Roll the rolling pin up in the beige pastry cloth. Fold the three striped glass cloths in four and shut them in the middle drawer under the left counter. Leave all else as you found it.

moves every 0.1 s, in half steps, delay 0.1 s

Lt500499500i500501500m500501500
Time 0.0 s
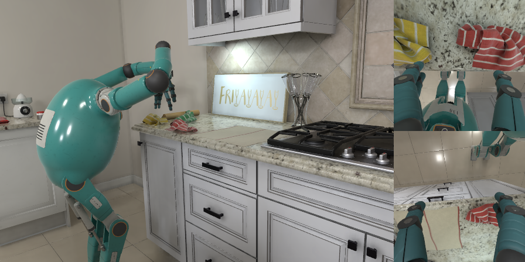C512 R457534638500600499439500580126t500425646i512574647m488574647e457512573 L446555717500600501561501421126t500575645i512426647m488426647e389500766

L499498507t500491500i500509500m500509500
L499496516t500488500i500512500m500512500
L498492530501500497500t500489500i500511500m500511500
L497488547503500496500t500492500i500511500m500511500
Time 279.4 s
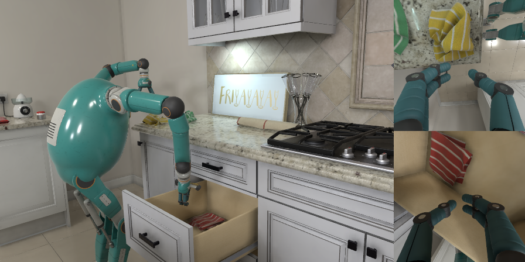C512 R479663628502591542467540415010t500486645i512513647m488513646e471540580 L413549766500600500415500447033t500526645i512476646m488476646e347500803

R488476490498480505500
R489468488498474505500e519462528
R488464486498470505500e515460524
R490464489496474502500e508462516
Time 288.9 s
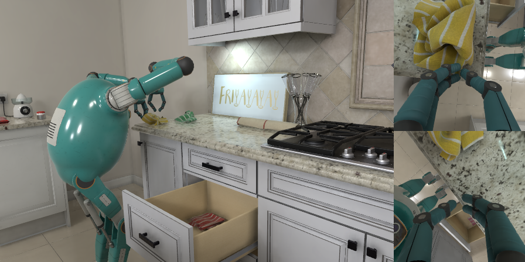C512 R438555714500600501599500512010t500486645i512513647m488513646e481497654 L405574767525591467426496433000t500510646i512495647m488495647e317511804

L492498506
L499500503499500498500
L500500500
hold
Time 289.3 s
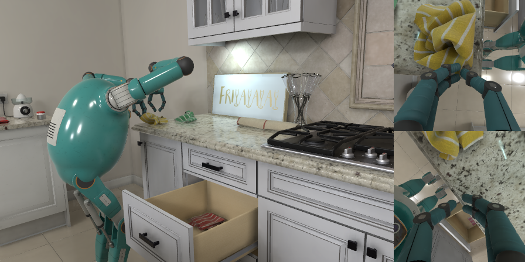C512 R438556714500600500599500512010t500486645i512513647m488513646e481497654 L403573769529588463426496433000t500510646i512495647m488495647e313511802

hold
R490502507500498500500
R480506517500496500500
R469510528500494500500
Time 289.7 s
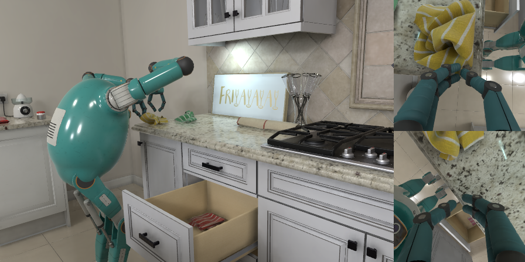C512 R437556714500600500599500513010t500486645i512513647m488513646e481497655 L403573768529588463426496433000t500510646i512495647m488495647e312511802

R464512535500492500500
R462516538500492500500
R462518538500492500500e476502553
R462520540500492500500e477504551
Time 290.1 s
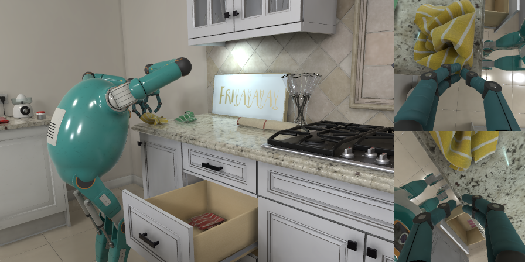C512 R430558722500600500598500518010t500486645i512513647m488513646e478498666 L403573769529588463426496433000t500510646i512495647m488495647e313511802

R465522541501490502500e477510551
R467526540501490502500
R470526538500492500500
R476520531500494500500
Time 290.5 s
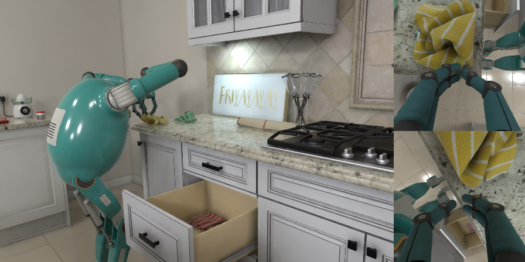C512 R422563731500600500597500525010t500486645i512513647m488513646e472500677 L403573769529588463426496433000t500510646i512495647m488495647e313511802

R482514521
R490508512
hold
hold
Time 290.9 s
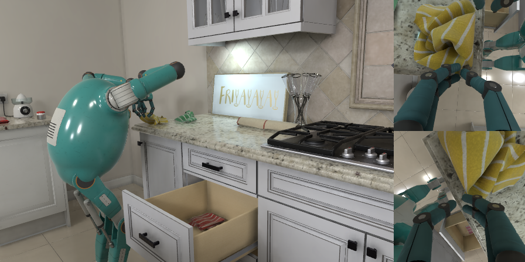C512 R418567736500600500596500528010t500486645i512513647m488513646e469502683 L403573769529588463426496433000t500510646i512495647m488495647e313511802

hold
R496502497501498497500
R493506495502498495500
R487512493503500492500
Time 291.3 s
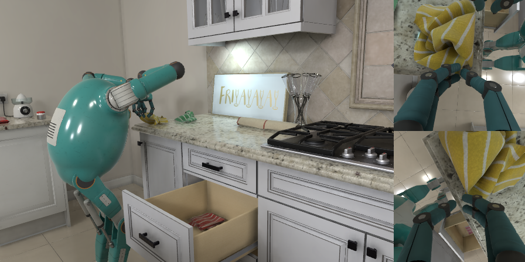C512 R418567736502600500596498528010t500486645i512513647m488513646e469502683 L403573769529588463426496433000t500510646i512495647m488495647e313511802

R483518493504500491500
R480524492504500491500
R482528491503500492500
R484530495502500495500
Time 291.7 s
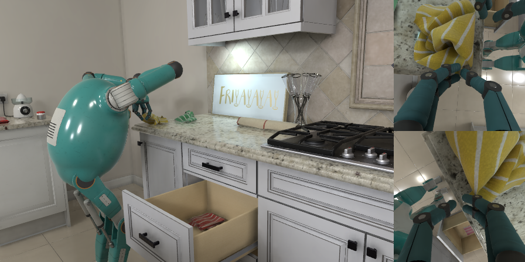C512 R414571734508600503596491528010t500486645i512513647m488513646e466502686 L403573769529588463426496433000t500510646i512495647m488495647e313511802

R489528497
R500526500
R514520504
R524514508
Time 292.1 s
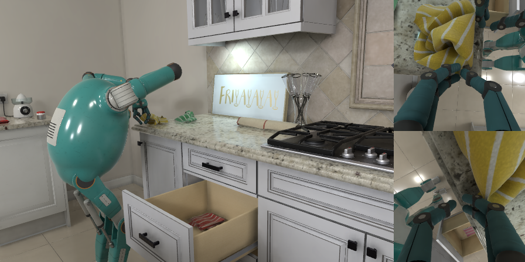C512 R414577734510599503595489528010t500486645i512513647m488513646e465504688 L403573769529588463426496433000t500510646i512495647m488495647e313511802

R532506510
R535502511e511500487
R532502510
R529502507
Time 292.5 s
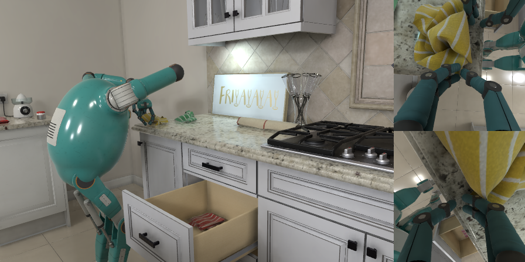C512 R420579736510599503595490528010t500486645i512513647m488513646e467505686 L403573769529588463426496433000t500510646i512495647m488495647e312511802

R526502507
R519506506
R509508504
hold
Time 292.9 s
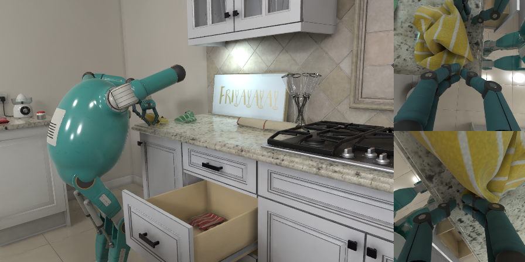C512 R425579737510599503595490528010t500486645i512513647m488513646e470506684 L403573768529588463426496433000t500510646i512495647m488495647e312511802

R503504501
hold
hold
R504504500497498506500
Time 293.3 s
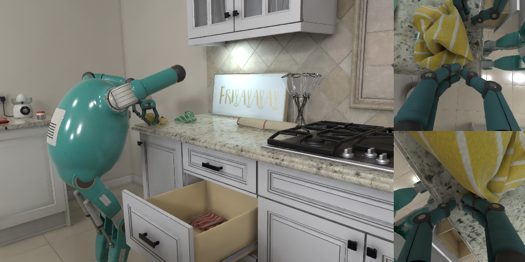C512 R425579737510599503595490528010t500485645i512513647m488513646e470507684 L403573768529588463426496433000t500510646i512495647m488495647e312511802

R507504501494496514500
R509502500494496519500
R506502499494496519500
hold
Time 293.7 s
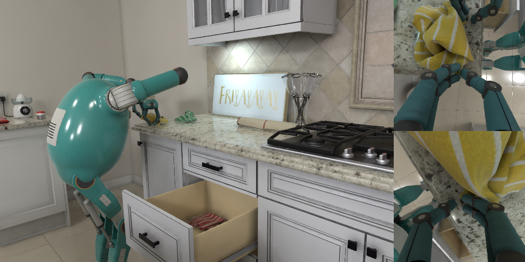C512 R426580737499600500595501531010t500486645i512512646m488513646e473510681 L403573769529588463426496433000t500510646i512495647m488495647e312511802

R500502500
R500502500498500501500
hold
Ri500502501
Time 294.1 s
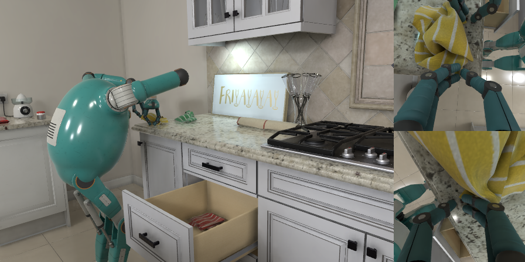C512 R426580737496600498595505531010t500486645i512512646m488513646e474511681 L403573769529588463426496433000t500510646i512495647m488495647e312511802

R499502498
R496502493
R495502487
R494502480i500502502
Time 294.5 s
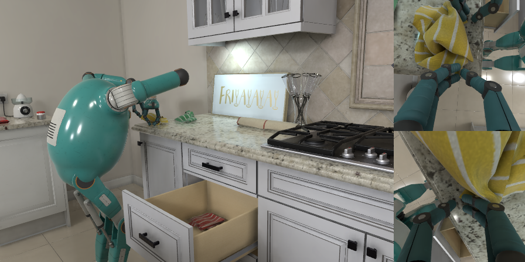C512 R426580736495600498595505531010t500486645i512512646m488513646e474511680 L403573769529588463426496433000t500510646i512495647m488495647e312511802

R494500476500498500500
R495502473500494500500i500502502
R499502473500490500500i500502501
R501502472500486500500
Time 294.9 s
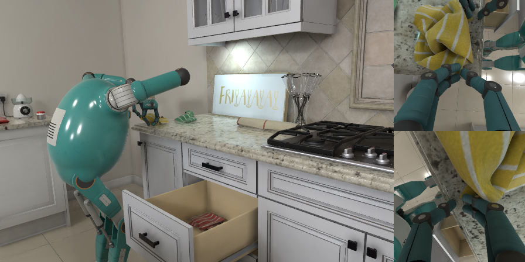C512 R425579731496600499594505534010t500486645i512513647m488513646e476511678 L403573769529588463426496433000t500510646i512495647m488495647e312511802

R503502471498484501500
R507502471498484501500
R508502473500486500500i500502500
R508502477500490500500
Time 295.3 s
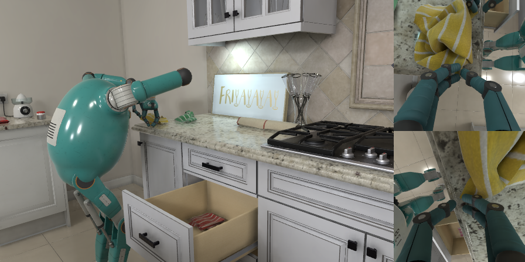C512 R426580725496600498589505545010t500486645i512513647m488513646e478511674 L403573769529588463426496433000t500510646i512495647m488495647e312511802

R508502485498492501500e506494486
R505502493e503494492
Ri500502501
hold
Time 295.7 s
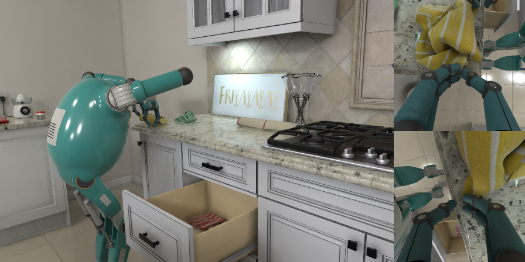C512 R427580723495600498587505549011t500486645i512514646m488513646e480510671 L403573768529588463426496433000t500510646i512495647m488495647e312511802

hold
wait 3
R500498500501496497500t500494500i500508501m500506500
R500494500503490496500t500493500i500510500m500507500
R500488500503484496500i500511500
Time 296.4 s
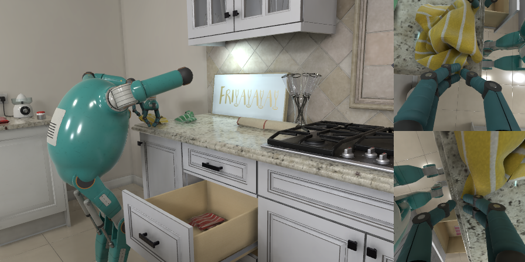C512 R427579723497600498586504551016t500483646i512517647m488515646e479510671 L403573769529588463426496433000t500510646i512495647m488495647e313511802

R501484502504478495500i500503500
R500484504504474495500i500499500
R501486506503472496500
R502490508501470497500
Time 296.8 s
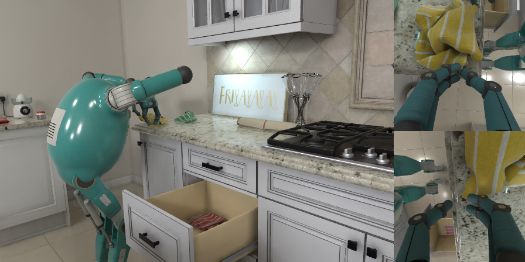C512 R427576723500600500576500565025t500479646i512522647m488520646e479508671 L403573768529588463426496433000t500510646i512495647m488495647e313511802

R501492511500470500500
R501492511500470500500
R501494511500470500500
R501496511500470500500
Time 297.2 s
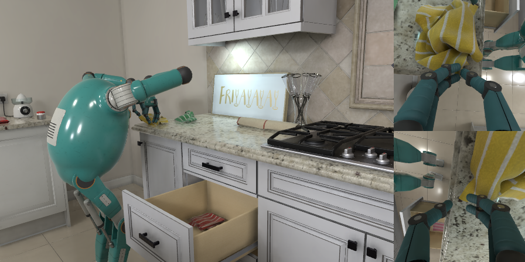C512 R428574725500600500559500581025t500479646i512521647m488520646e478509672 L403573769529588463426496433000t500510646i512495647m488495647e313511802

R502500508500474500500
R501506506500482500500
R501514506500488500500
R503522505500492500500
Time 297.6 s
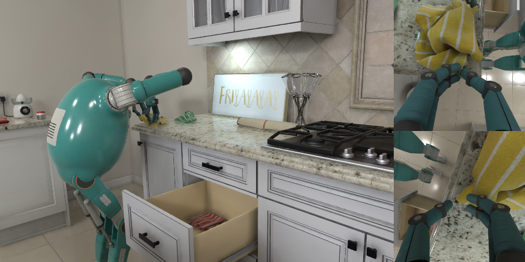C512 R428575727500600500544500590025t500479646i512521647m488520646e478510673 L403573769529588463426496433000t500510646i512495647m488495647e313511802

R502526504500494500500
R501522502500496500500
R500514500
R500508500500498500500
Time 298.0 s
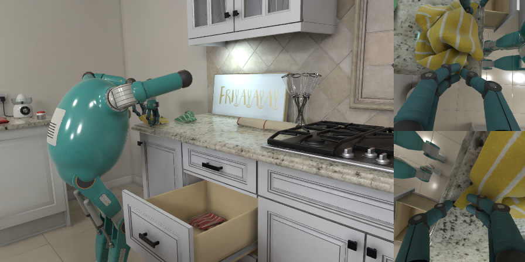C512 R429580728500600500541500591025t500479646i512521647m488520646e479514674 L403573769529588463426496433000t500510646i512495647m488495647e313511802

hold
R500504500500500500500
Rm500501501
Rt500504500i500496500m500497501
R500504500t500505500i500495500m500496501
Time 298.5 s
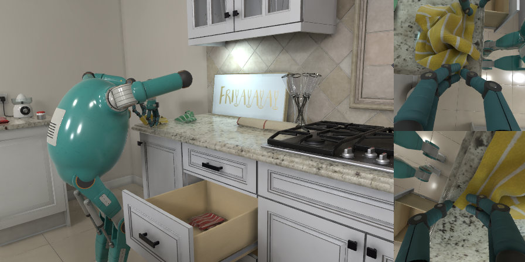C512 R429580728500600500540500592024t500479646i512520646m488519646e479514674 L403573768529588463426496433000t500510646i512495647m488495647e313511802

R501504502t500505500m500496500
R502504504t500505500i500495500m500495500
R502504504t500505500i500495500m500495500
R502504504t500505500
